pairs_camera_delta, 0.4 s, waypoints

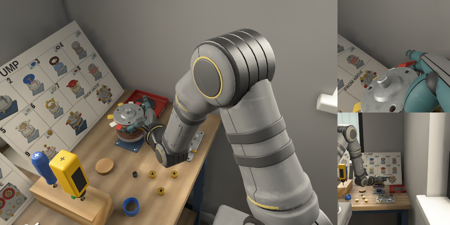R -119 9 767, -88 -4 47, 39 -62 68, 81, tips -2 -8 99, 22 120 82, 2 87 105. Base. Camera 638, -3 -72 -69

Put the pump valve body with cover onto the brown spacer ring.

position x=+0 y=+8 z=+8 rotation rx=-0.9 ry=+1.8 rz=-1.9 thumb thumb_x=+2 thumb_y=+12 thumb_z=+3 index index_x=+0 index_y=+1 index_z=-1 middle middle_x=+1 middle_y=-16 middle_z=+0
